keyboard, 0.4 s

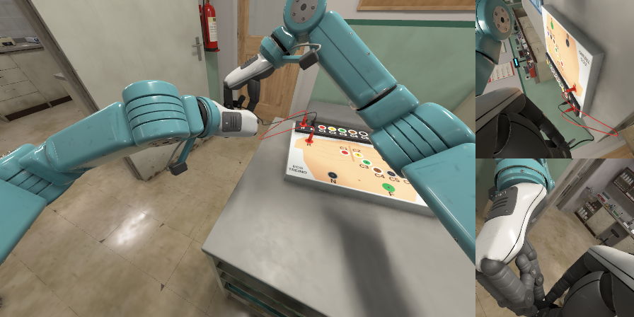R 4 196 364, -5 100 -1, -100 -5 4, 2, tips 15 34 124, 16 58 126, 7 43 74. L 3 211 347, 0 50 87, -100 0 0, 0, tips 15 -36 124, 16 -58 126, 7 -45 62. Base. Head 0 43. Camera 388, 0 68 73, 100 0 0

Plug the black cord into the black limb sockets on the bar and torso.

R> x2 thumb 2 14 -5 index 3 -16 -5 middle 0 0 -4 L> x1
